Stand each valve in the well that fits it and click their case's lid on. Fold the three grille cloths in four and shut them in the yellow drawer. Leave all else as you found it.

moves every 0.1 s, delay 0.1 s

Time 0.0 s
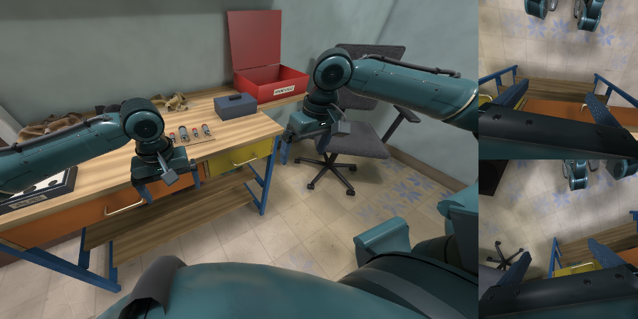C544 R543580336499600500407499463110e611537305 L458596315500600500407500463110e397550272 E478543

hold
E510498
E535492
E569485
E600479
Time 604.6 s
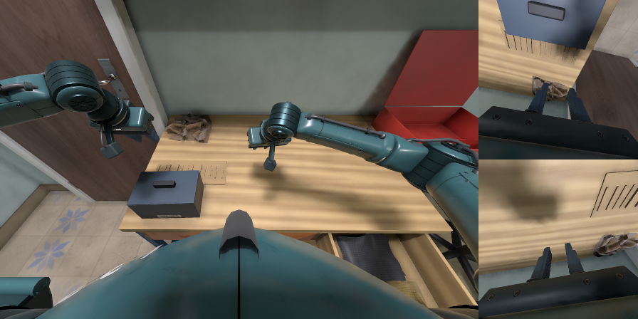C549 R516601354488585552401495485024e591563300 L436583342501589545400500502038e376534271 E500549

R474507517500500503497 L494513531503503500500
R474507518500500503500 L495516529502502500500
R474507517500500503497 L496517529501502500500
R474507517500500503500e476500507 L497519528500503500500
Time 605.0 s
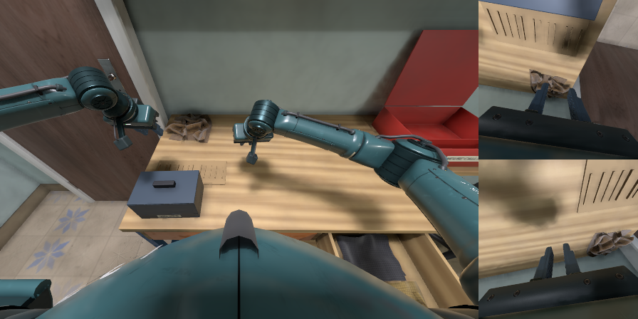C549 R505605361485584551402491485017e580565303 L433590355503588548400500506038e380536276 E500549

R474507517500499503500 L497519528500503500500
R474507517499499503500 L496519528501503500500
R474508517499500503496 L497519528501503500500
R474507517499500503500 L497519528500503500500
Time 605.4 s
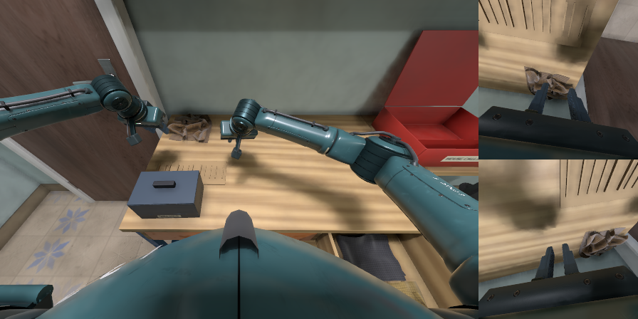C549 R494608369481584550402487484014e568566306 L432598368505588548401500511038e385540283 E500549

R474507517499500503497 L497519527500503500500
R475508516499500503500 L497520526
R475510516499500503500 L497521525501502500500e516508515
R476512515 L498523522500502500500
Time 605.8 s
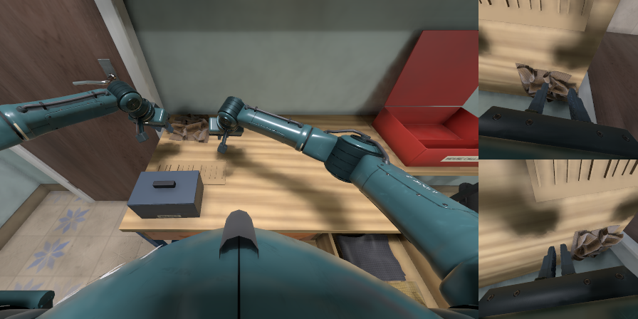C549 R482612376477585548403483485010e554566306 L430607379507588547401500514038e391544290 E500549

R479512513500499502497 L499523519
R483512510 L499522514
R488510508 L499517510
R492507505 L500511506
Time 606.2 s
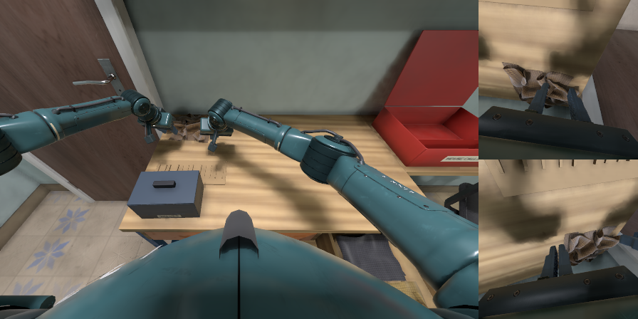C549 R474618381475584547403480484005e542565305 L430617387508588547401500516038e398549294 E500549

R496503503 L500506503
R498501501
hold
hold
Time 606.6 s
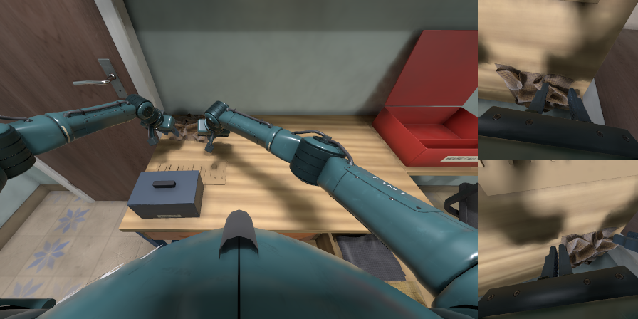C549 R472619382475584548403480484005e540565304 L430619388508588547401500516038e399550295 E500549

hold
hold
R499501501502497499500 L500501501500501500500
R497503503505494498500 L500503503
R496505504508491497500 L500505504500501500500
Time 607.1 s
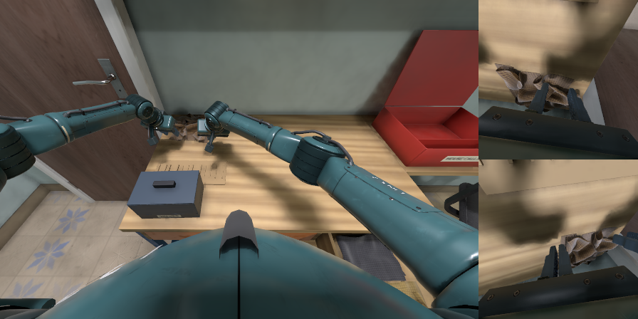C549 R472619382474583549404482481005e540565304 L430619388508588547401500517038e399550295 E500549

R495505504510489496500 L500506504
R495504504511488496500 L500506504500501500500
R495505505511488497500 L500506504500502500500
R495505505510488497500 L500507504
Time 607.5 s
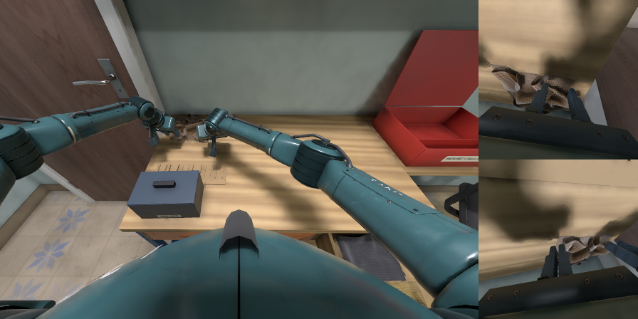C549 R470621384470577556408491463005e541567303 L430622390509588547402500518038e401552296 E500549

R494505505509489497500 L500507504
R494506505506493498500 L500506505
R494507505503496499500 L500506505
R496506505 L500505504
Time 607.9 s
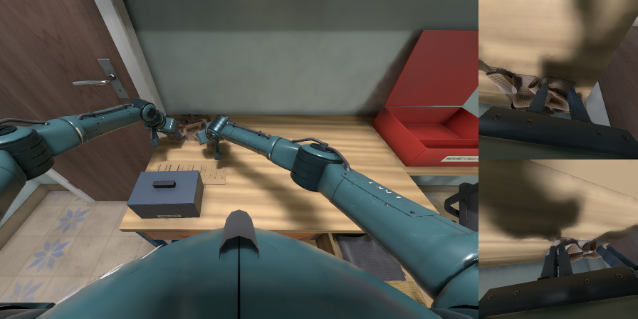C549 R467624387465572560413499450005e538568302 L430625392509588547402500519038e404554298 E500549

R497505504 L501504503
R498503502
R499501501
hold
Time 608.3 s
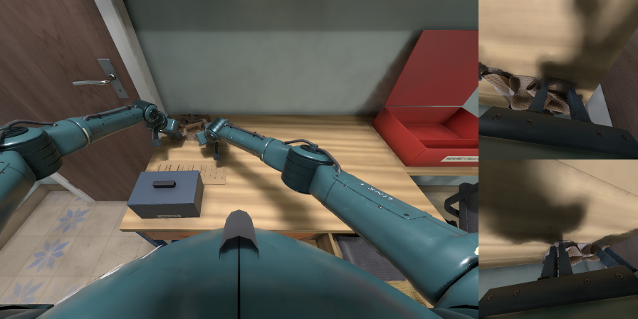C549 R466626388465572560414500450005e535568301 L430626393509588547402500519038e405555298 E500549

hold
hold
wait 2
R499500501
hold
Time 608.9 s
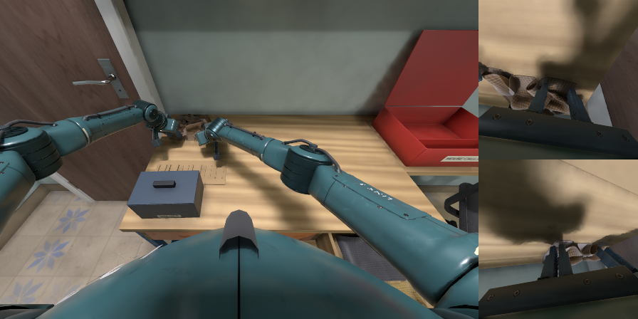C549 R466626388465572560414500450005e534568301 L430626393509588547402500519038e405555298 E500549

hold
hold
R500501501 L501501501
R499502502 L501502502
R499503503 L501504503
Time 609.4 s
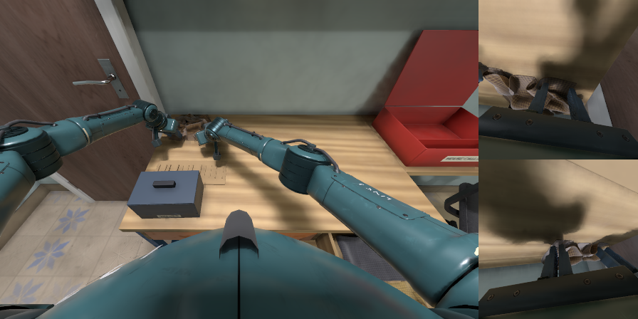C549 R466626389465572560414500450005e533567301 L430626393509588547402500519038e406555298 E500549

R500503503 L501505502
R499503502 L501505501
R500504501 L500504500
L500503500
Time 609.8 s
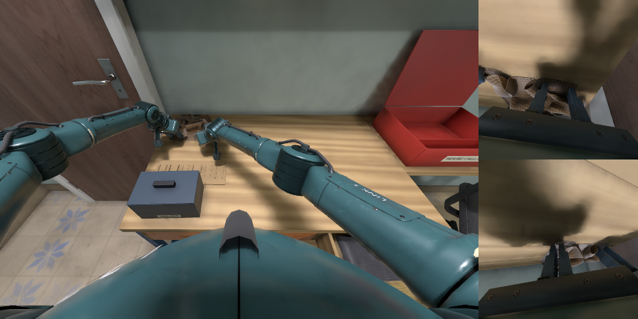C549 R466627390465572560414500450005e529567299 L430628394509588547402500519038e407556299 E500549

L500502500500500500497
R500501500500500500497 L500502500500500500508
hold
R500500500500500500505
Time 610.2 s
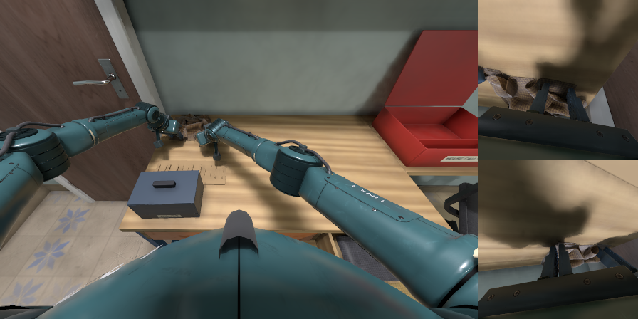C549 R466628390465572560414500450000e529567299 L430628394509588547402500519036e407556299 E500549

hold
hold
hold
R500501500
R500502501
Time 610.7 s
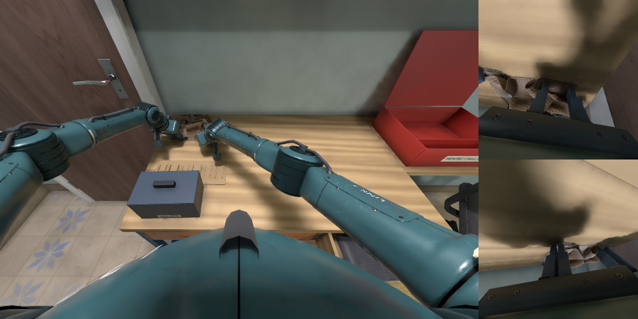C549 R466628390465572560414500450003e529567299 L430628394509588547402500519036e407556299 E500549

hold
R500502500
hold
hold
hold
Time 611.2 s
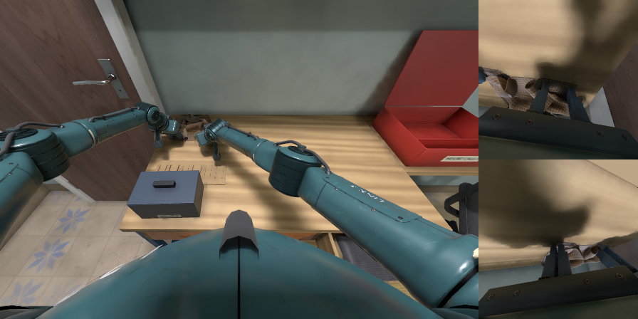C549 R466628390464571560414500450003e528567299 L430628394509588547402500519036e407556299 E500549

R501502499
R503502499 L500502499
R505502498 L500502498
R507502497 L499502498
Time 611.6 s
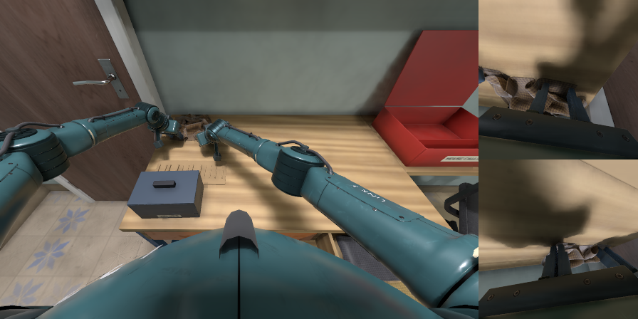C549 R466628389464571560414500450003e531568300 L430628394509588548402500519036e407556299 E500549

R508502497 L499502497
R509502497e518502505 L499502497
R510502496500500499500 L500502497
R510502496 L500502497
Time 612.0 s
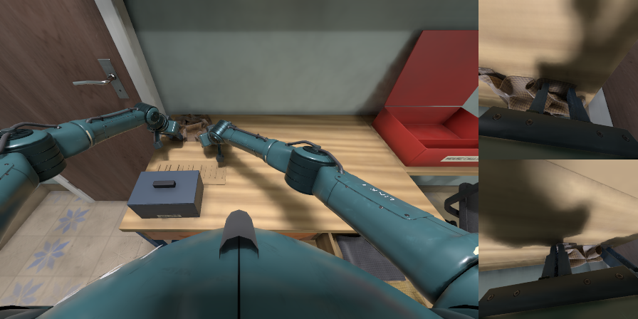C549 R470628388465571561414500449003e539569302 L430628393509587548402500519036e406556298 E500549

R509502496 L500502497
R509502497 L499502497
R510502497 L499502497
R510502497 L499502497
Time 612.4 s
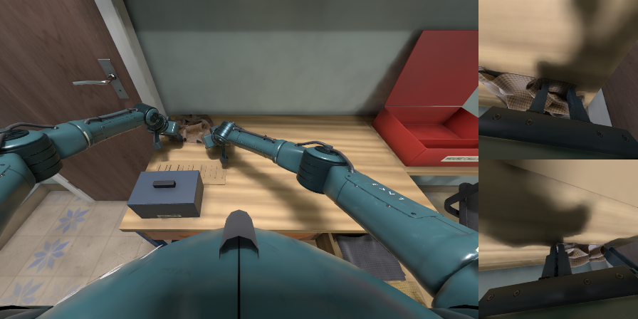C549 R473627386465571561414500449003e546571303 L430628392509588548402500519036e405556298 E500549

R510502496 L500502496
R509502496 L500502496
R509502497 L500502497
R509502497 L499502497
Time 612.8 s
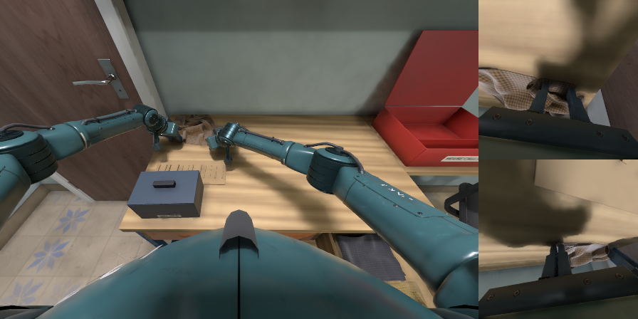C549 R477627385465571561414500449003e551572303 L430628391509588548402500519036e403556297 E500549

R509502496 L499502497
R510502496 L499502497
R509502497 L500502497e498496500
R509502497 L500502497
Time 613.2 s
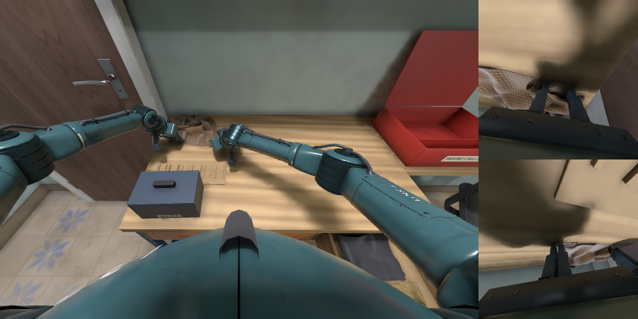C549 R481627383465571561414500449003e556573303 L430628389509587548402500519036e402555296 E500549

R509502497 L500502497
R510502497 L500502497
R509502497 L499502497
R509502497e510498500 L499502496
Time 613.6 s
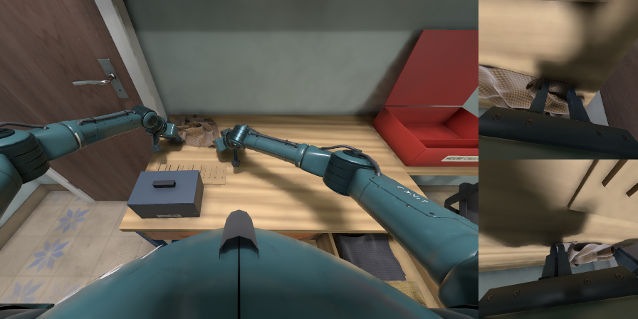C549 R484627382465571561414500449003e561573303 L430628388509587548402500519036e401554296 E500549

R509502497
R508503497 L500502497
R506503498
R504502499
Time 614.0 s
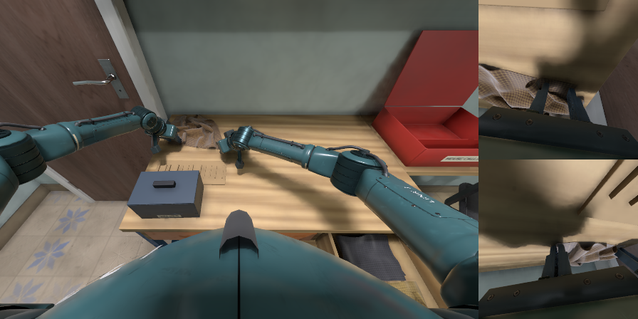C549 R487627381464571561414500449003e565573303 L430628387509587548402500519036e400554295 E500549

L499502499
hold
hold
hold
L500502500500500500495
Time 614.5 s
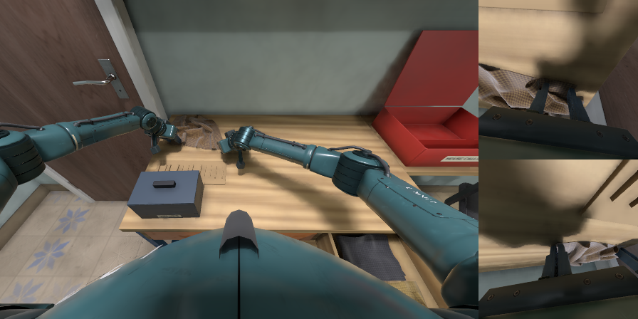C549 R487627381465571561414500449003e565573303 L430628387509588548402500519036e400554295 E500549

hold
R501503500
hold
L500502500499500500495
hold
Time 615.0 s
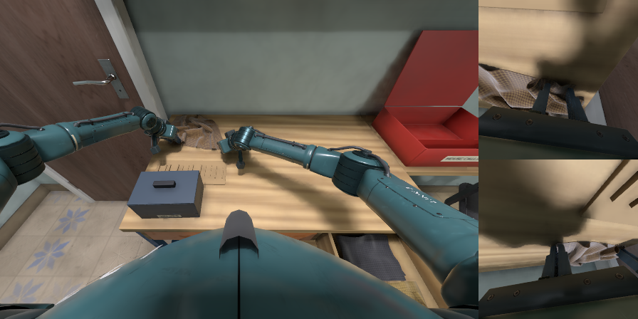C549 R487627381465571561414500449003e565573303 L430628387509587548402500519027e400554295 E500549

hold
hold
L500502500500500500496
hold
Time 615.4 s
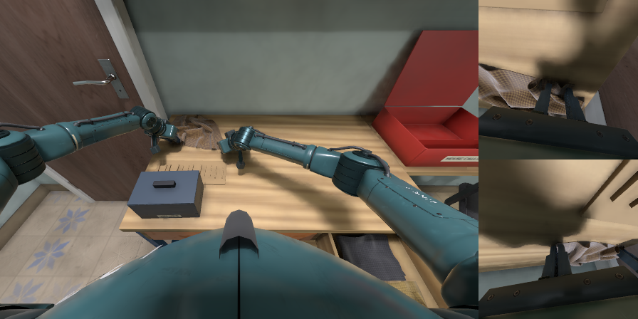C549 R487627381464571561414500449003e565573303 L430628387509588548402500519023e400554295 E500549

hold
hold
L500502500499500500495
hold
hold
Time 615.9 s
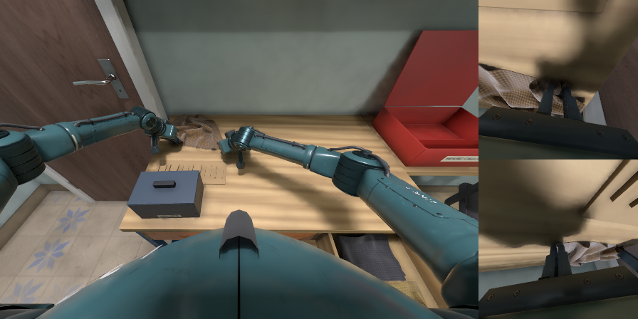C549 R487627381464571561414500449003e565573303 L430628387509588547402500519018e400554295 E500549

hold
L501502500500501500496
hold
hold
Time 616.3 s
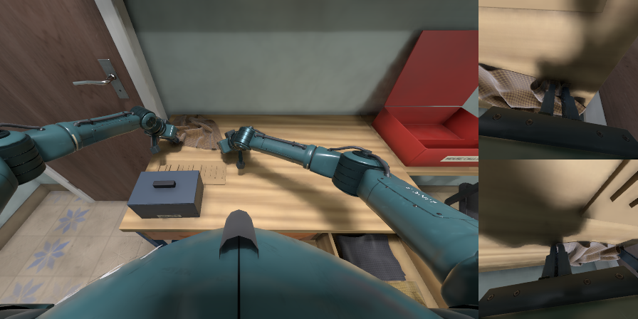C549 R487627381465571561414500449003e565573303 L430628387510588547402500519014e400554295 E500549

hold
L500502500500500500496
hold
L500502500500500500497
L500502500499500501495
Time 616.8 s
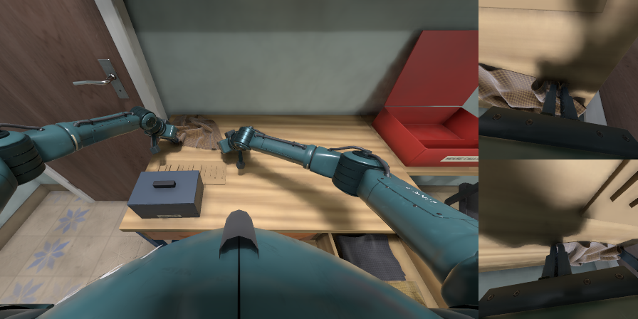C549 R487627381464571561414500449003e565573303 L430628387510587548402500519006e400554295 E500549

L500502499499500501503
hold
L500502500
L501502500500500500495
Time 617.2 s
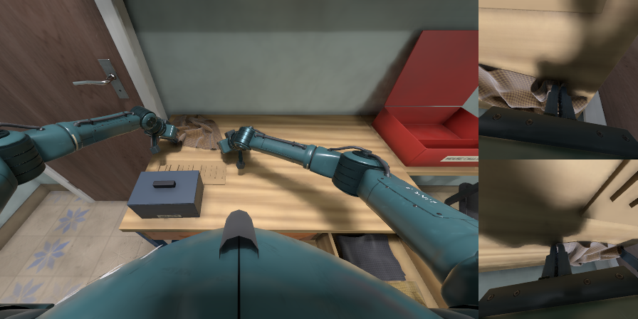C549 R487627381464571561414500449003e565573303 L430628387509588547402500519004e400554295 E500549

hold
L500502500
hold
hold
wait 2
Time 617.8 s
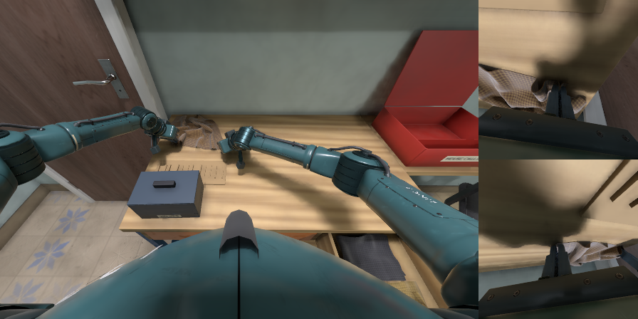C549 R487627381464571561414500449003e565573303 L430628387509588548402500519003e400554295 E500549

hold
R501500500499502499500
R501497500498503499500
R500493500498504499500
R499490499498505499509
R497491498497507499500
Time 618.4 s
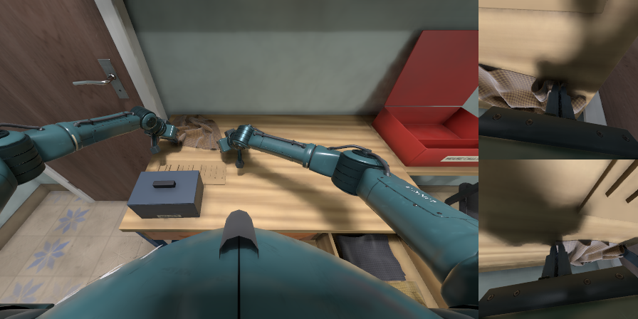C549 R488626380468573561411500454003e564572303 L430628387509588547402500519003e400554295 E500549

R496493498496509498514
R494495497495510498500
R494496497495511498510
R493498499494511498500
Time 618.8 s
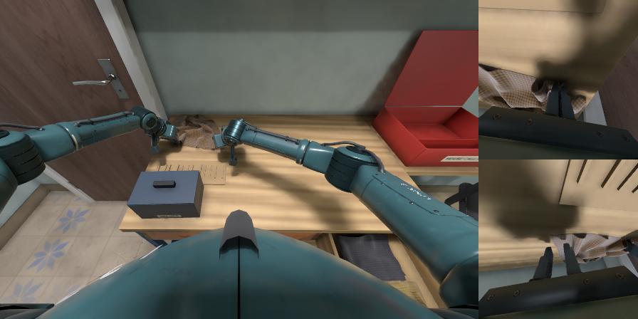C549 R486623379478577560406500466026e558571304 L430628387509588547402500519003e400554295 E500549

R493501501494511498506
R493503502495510498500
R494506502496508499500
R496506502497504499500
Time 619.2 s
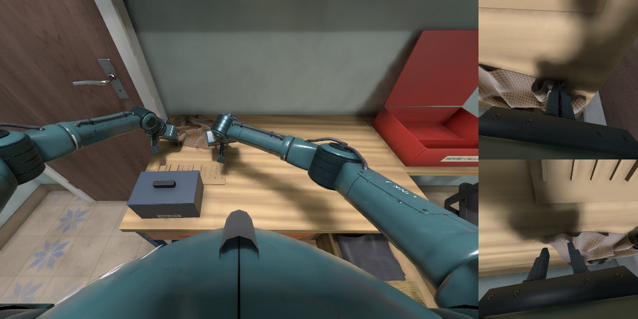C549 R483623379489582556402500481036e547569304 L430628387509588547402500519003e400554295 E500549

R498506502
R499504501500500500500
R500502500
hold
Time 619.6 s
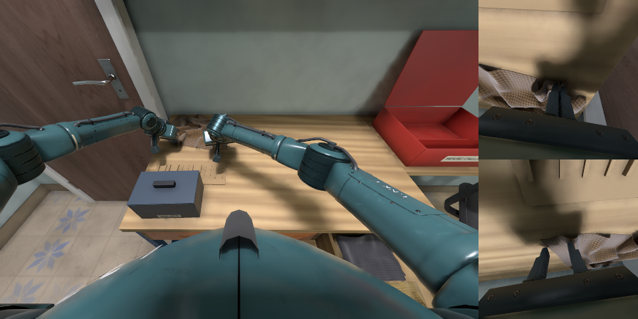C549 R482625380491583554401500483036e545569304 L430628387509588547402500519003e400554295 E500549

hold
R499502501
R497504502
R497506502
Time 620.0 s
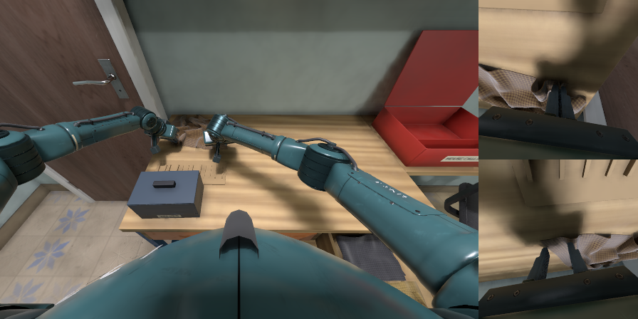C549 R482626380491583554401500483036e544569303 L430628387509588547402500519003e400554295 E500549

R497506502
R499506502
R500505501
R500503500
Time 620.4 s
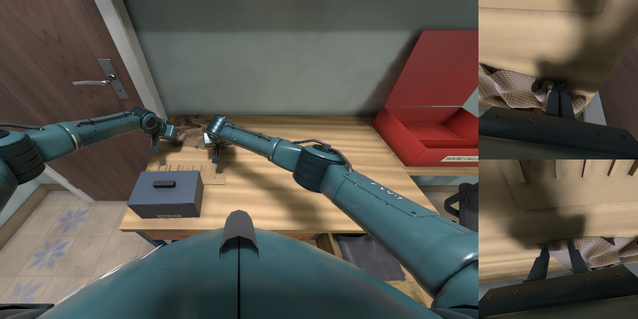C549 R481628381491583555401500483036e542569303 L430628387509588548402500519003e400554295 E500549

hold
hold
R500503500500500500495
hold
hold
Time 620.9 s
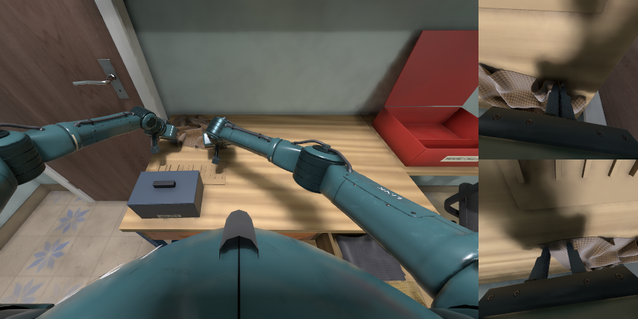C549 R481628381491583555401500483032e542569303 L430628387509588548402500519003e400554295 E500549

hold
R501503500499500500495
hold
hold
hold
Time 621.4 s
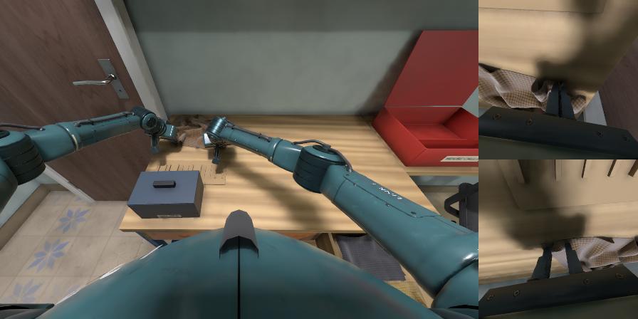C549 R481628381491583555401500483027e542569303 L430628387509588548402500519003e400554295 E500549

R501503500500500500495
hold
hold
hold
R500503500499501500495
